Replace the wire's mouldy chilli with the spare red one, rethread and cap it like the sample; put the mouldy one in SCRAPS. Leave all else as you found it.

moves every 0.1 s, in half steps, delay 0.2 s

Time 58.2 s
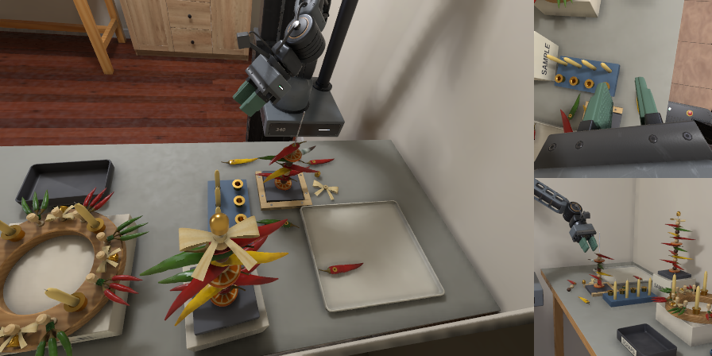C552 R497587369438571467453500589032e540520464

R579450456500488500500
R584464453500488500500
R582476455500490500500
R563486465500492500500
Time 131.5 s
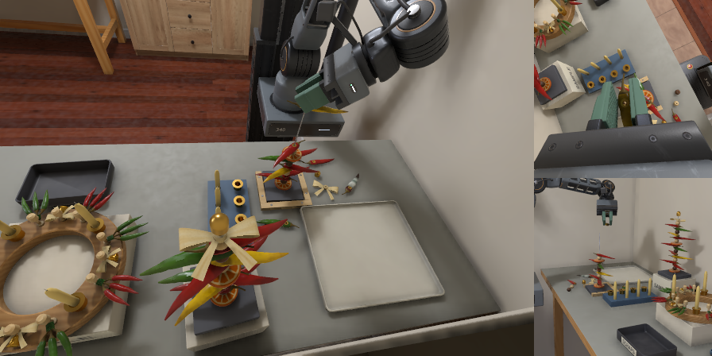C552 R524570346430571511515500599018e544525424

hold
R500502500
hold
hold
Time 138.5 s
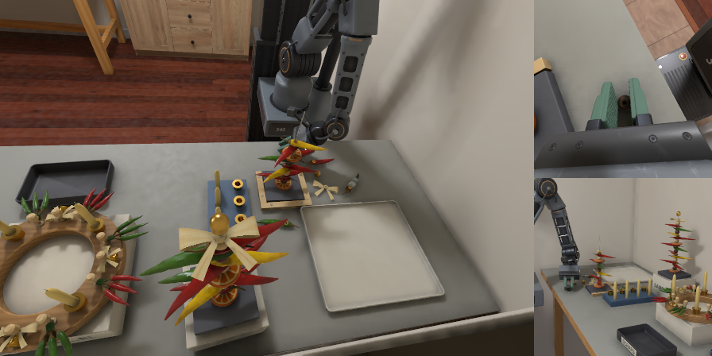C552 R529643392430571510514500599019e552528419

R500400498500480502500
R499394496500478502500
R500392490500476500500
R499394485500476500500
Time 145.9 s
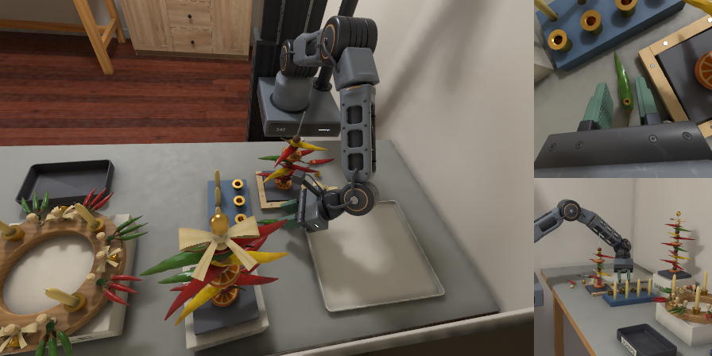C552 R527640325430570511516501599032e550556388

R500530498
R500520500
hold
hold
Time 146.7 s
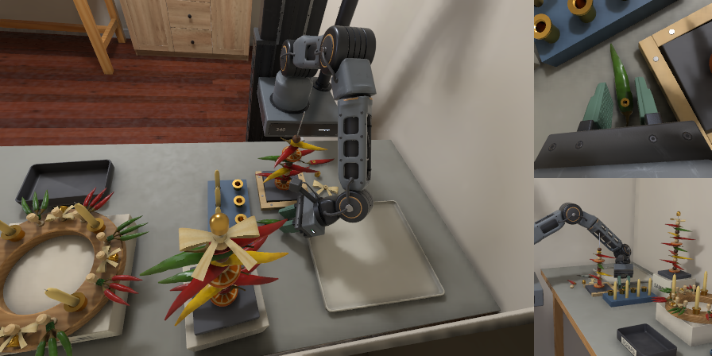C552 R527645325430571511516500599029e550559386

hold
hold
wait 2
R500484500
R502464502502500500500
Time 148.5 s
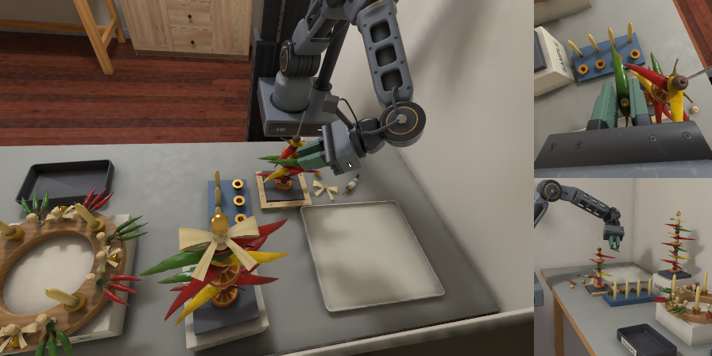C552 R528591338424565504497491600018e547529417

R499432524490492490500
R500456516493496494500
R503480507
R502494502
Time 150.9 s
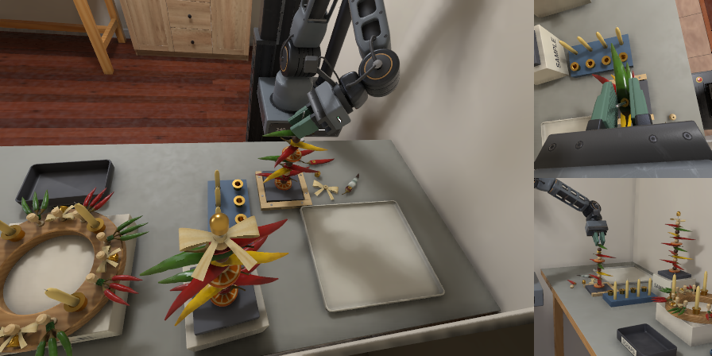C552 R525593355430570491487500599018e543522434

hold
hold
hold
hold
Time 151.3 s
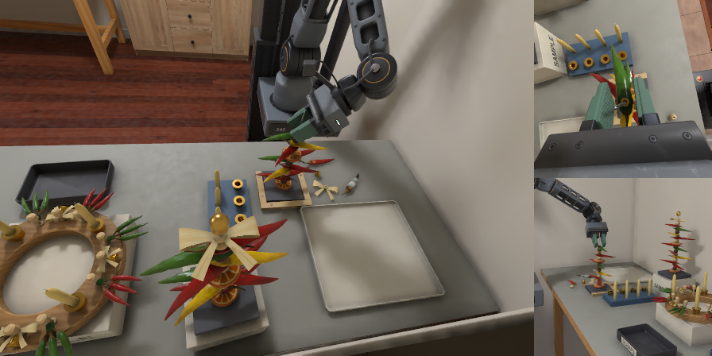C552 R525593355430571491487500599032e543522434

hold
R500486500
R504472501
R524466503
R547470508
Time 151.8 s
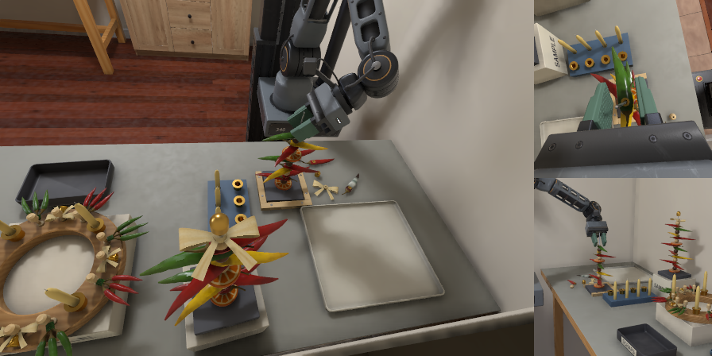C552 R526590355430571491487500599032e543521435

R569490521500498500500
R578514538
R568540554500496500500
R549558564500496500500
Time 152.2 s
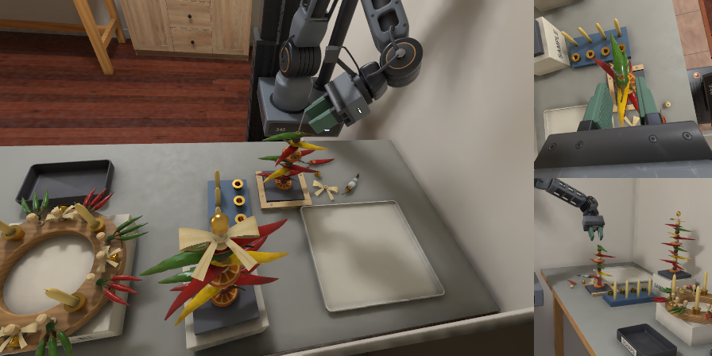C552 R539588360430571490486500599032e545521438

R537572565500494500500
R532582558500494500500
R528588549500494498500
R523592542500494498500
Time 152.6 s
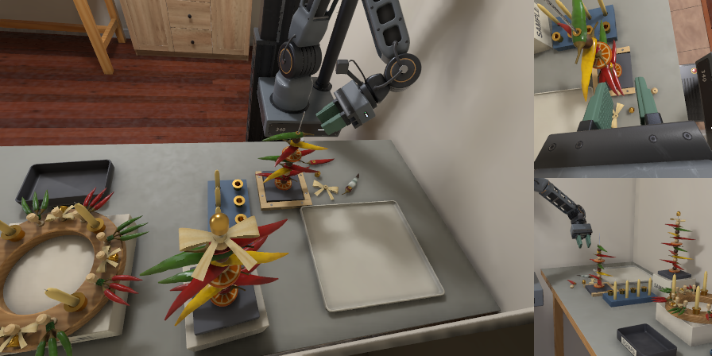C552 R548602373430570487482500598032e547521440

R517596533500494498500
R515600524502494500500
R511598517502496500500
R506592510500496498500
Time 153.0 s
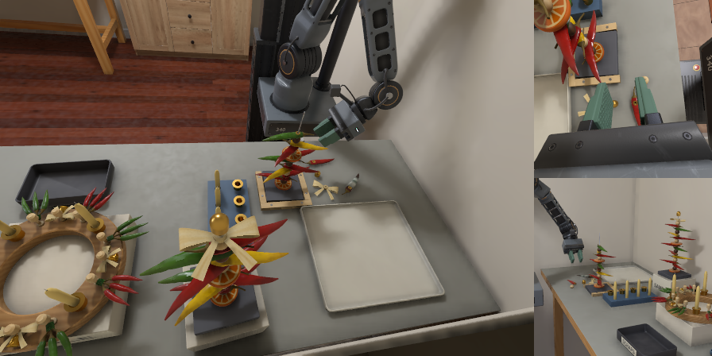C552 R552623380431570484478500597032e554523433

R501570504500496498500
R502544502
R502520500
hold
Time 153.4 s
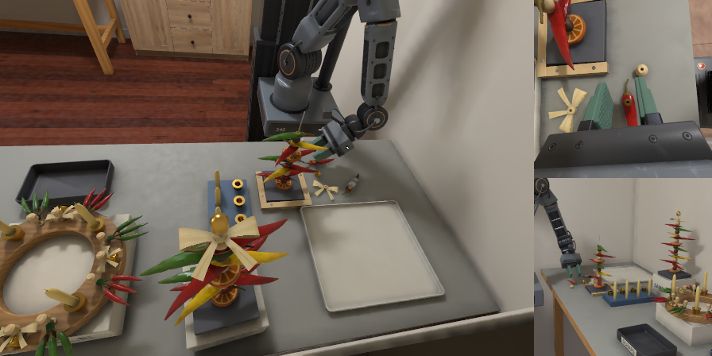C552 R553638382431570483475500597032e562529423

hold
hold
R500512500
R500526500
R500532500
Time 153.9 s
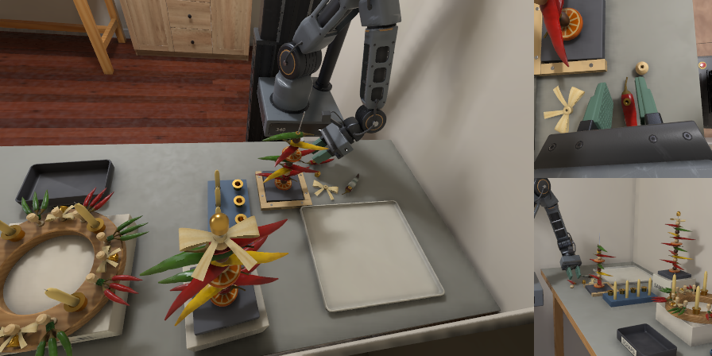C552 R553639381431571482475500597032e563530422

R500530500
R500518500
hold
hold
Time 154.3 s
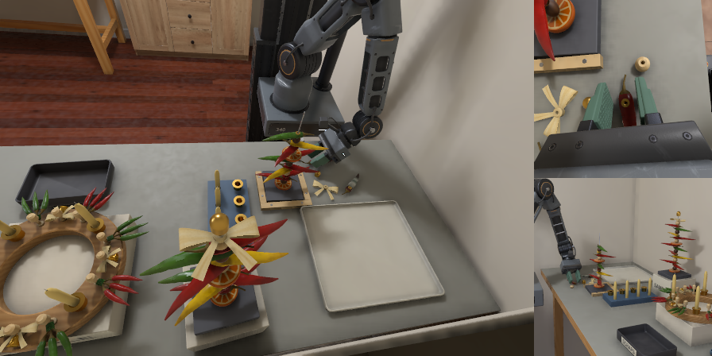C552 R553645382431570483475500597032e566533418

R500500500500498500483
hold
hold
hold
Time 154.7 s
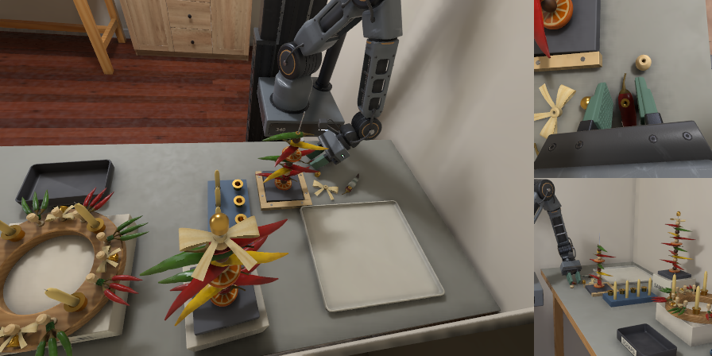C552 R553646381431571482474500597032e566533418

hold
hold
hold
hold
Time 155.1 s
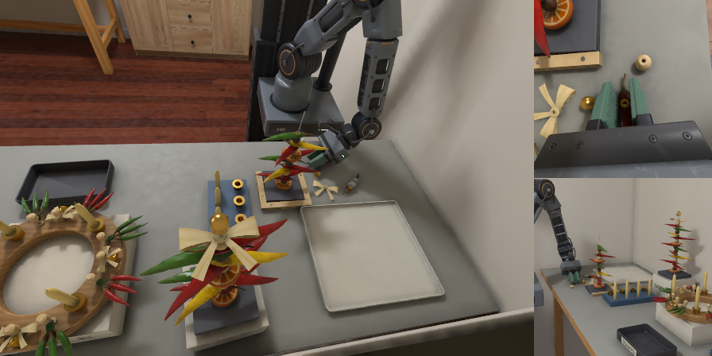C552 R553645381431571482474500597018e566533418

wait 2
R498484500
R496466499
R490440500
R484418497500502500500
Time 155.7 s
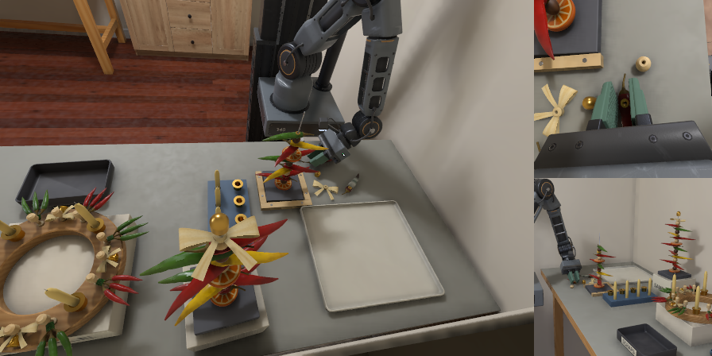C552 R552642381432571482474500597018e564531420

R475404494
R469400493
R467400493
R466400488500502502500
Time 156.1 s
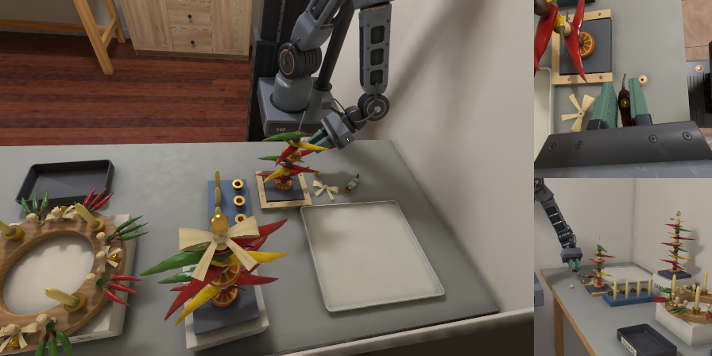C552 R548623380432571482475500597018e552523434

R463402482
R464402476500502500500
R469404466500502500500
R470408459500502502500
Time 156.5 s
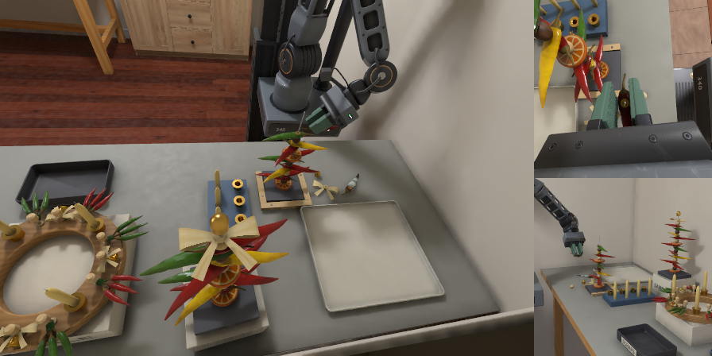C552 R540602377432571483476500597018e542519448

R472412451
R473412445
R477416440
R477420436500502502500
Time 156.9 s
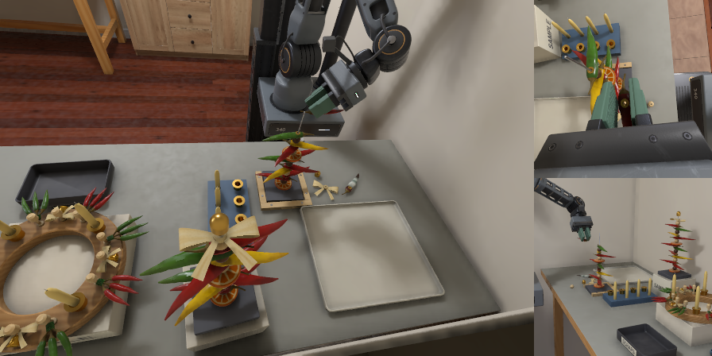C552 R535583367431571484477500597018e540519450

R479426430
R477438427
R478476434498502500500
R482514445
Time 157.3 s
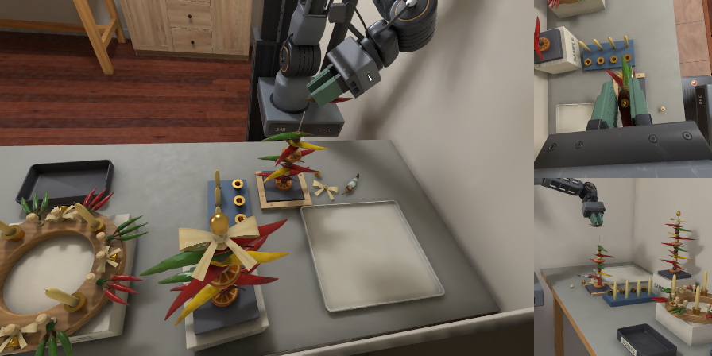C552 R530567352431571485478499598018e542520441

R491534465
R497536487
R500522498
R500508500
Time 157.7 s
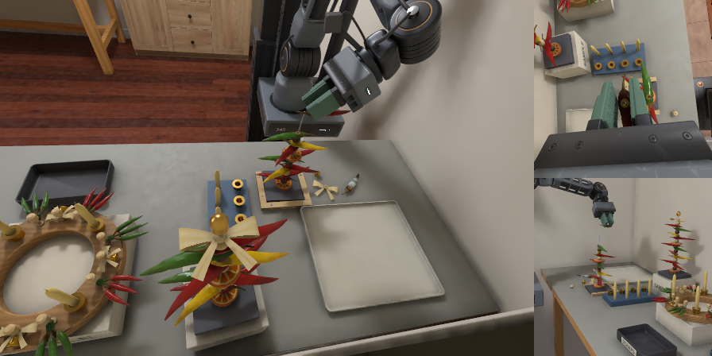C552 R527572345431571485479500598018e543522434

hold
hold
R498500510
R496500520
R492500535
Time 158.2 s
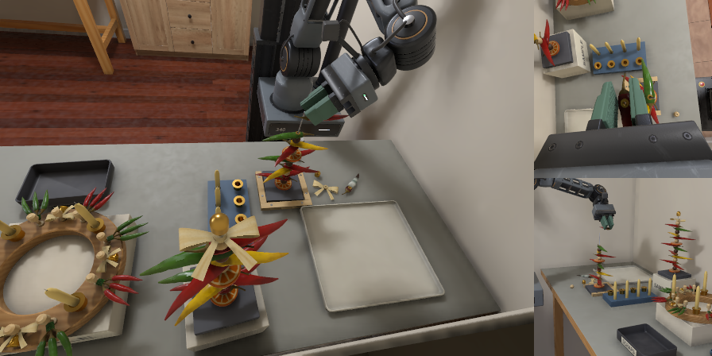C552 R527573345431571485479500598018e543522434

R491500543
R491500539
R494500525
R497506512
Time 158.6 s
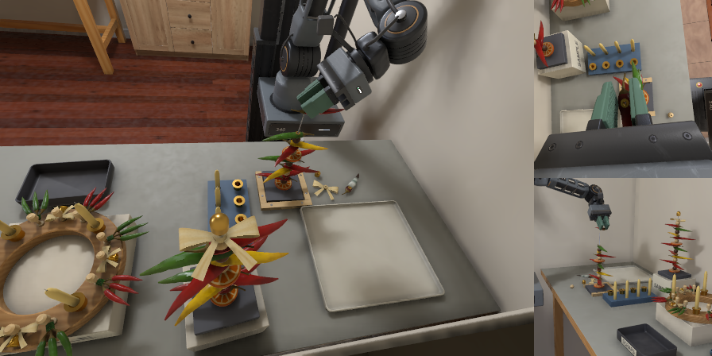C552 R526573352431571485479501598018e542520442

R499512504
R500516500
R500518500
R500526500
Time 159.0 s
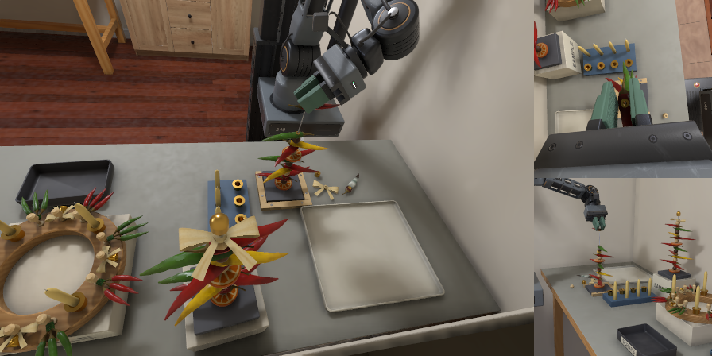C552 R525575355431571485479500598018e541520443

R500538500
R500552500
R500560500
R500548500
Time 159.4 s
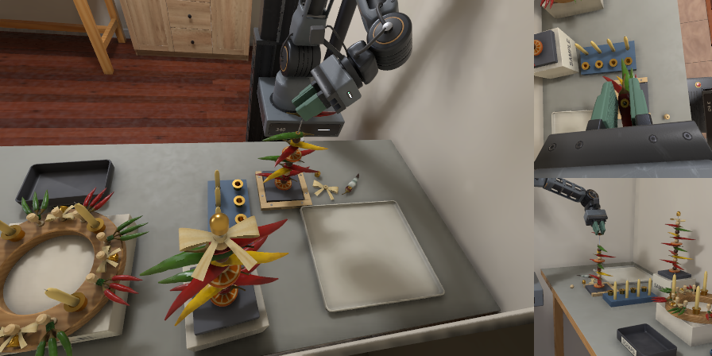C552 R525581355431571485479500598018e542520441

R500530500500500500514
hold
R500504500
hold
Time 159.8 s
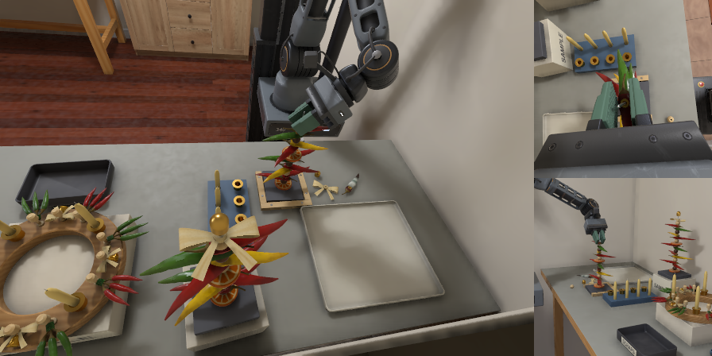C552 R525590355431571485479500598018e542521438

hold
hold
hold
hold
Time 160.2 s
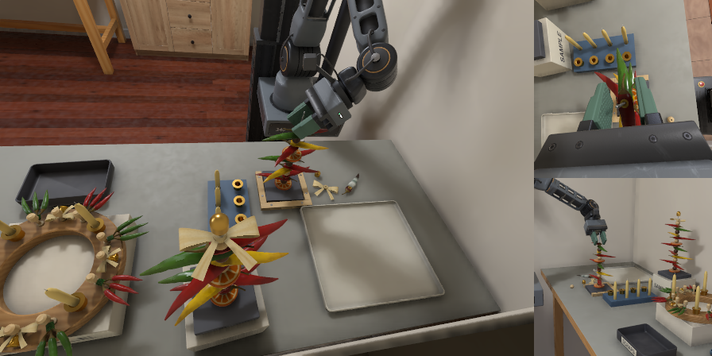C552 R525590355431571485479500598032e542521438

R500482500
R506468501
R529464506
R554470516
R563484540500502500500
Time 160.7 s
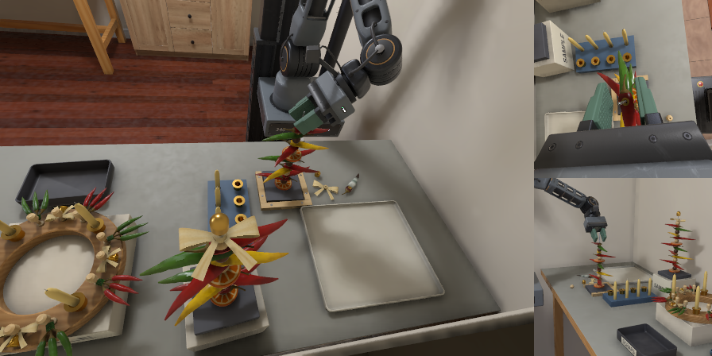C552 R528585355431571485479500598032e542520440

R556504570502504500500
R534528585502506500500
R515550589500508500500
R503574579500508500500
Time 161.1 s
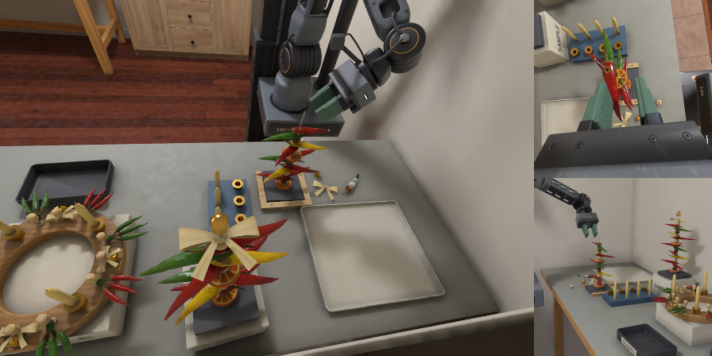C552 R539585368430570487481500598032e542519447

R500592564500508500500
R500602545502510498500
R501606533502510498500
R501608523500508498500
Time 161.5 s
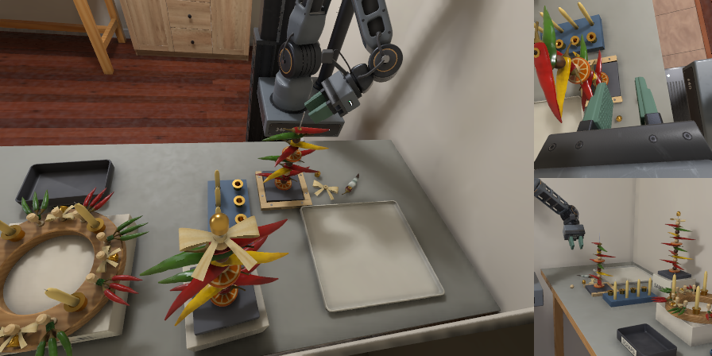C552 R539603382429570491487500599032e542519448

R500608516500506500500
R499608512500506500500
R501602506500506498500
R499576504500506498500
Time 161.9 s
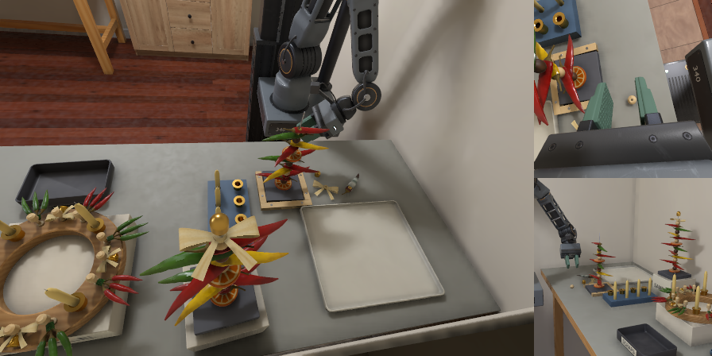C552 R539627386429570495493500600032e551523432

R500548502
R500524500
hold
hold
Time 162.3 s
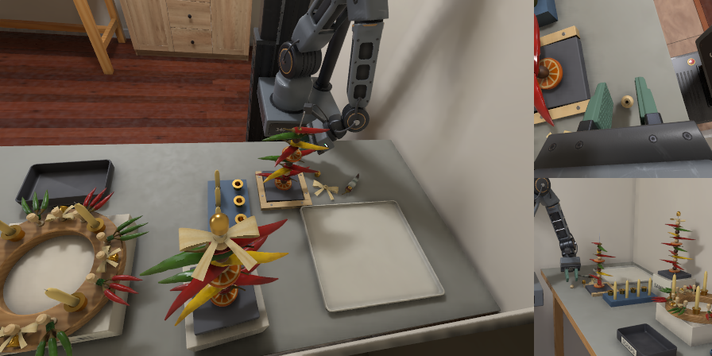C552 R539639387429570497495500600032e556528422

hold
R500512500
R500526500
R502532500
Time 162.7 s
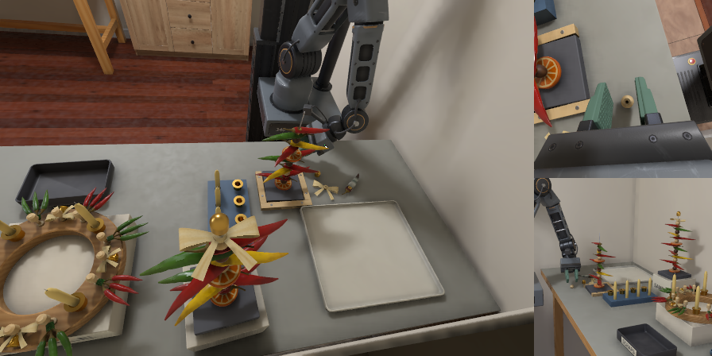C552 R539639386429571497495500600032e556528421

R502528500
R500516500
R500506500
hold
